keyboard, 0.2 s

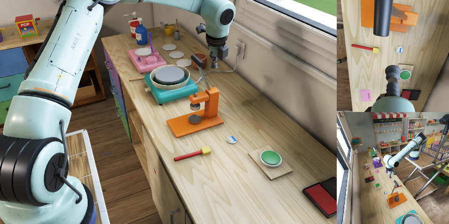R 139 483 834, 1 100 9, 72 -7 69, 40. Camera 809, -3 63 77, 100 5 0

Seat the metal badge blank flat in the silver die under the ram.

> d3 f28 s15 i5 l6
